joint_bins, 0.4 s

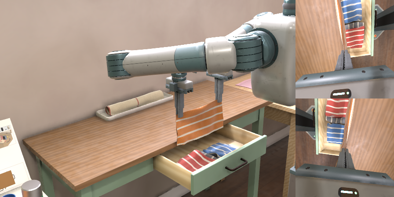R joints 88 34 -106 125 79 -77 2, 467 -125 998, 0 0 -100, 100 0 0, 2. L joints 82 38 -98 125 78 -83 -3, 469 147 998, 0 0 -100, -100 1 0, 2. Torso joints 843. Base. Camera -589 1182 1622, 73 -59 -34, -64 -77 -4

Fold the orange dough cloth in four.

125 125 131 98 137 131 101 1 127 122 130 98 134 131 103 0 128 128 128 128
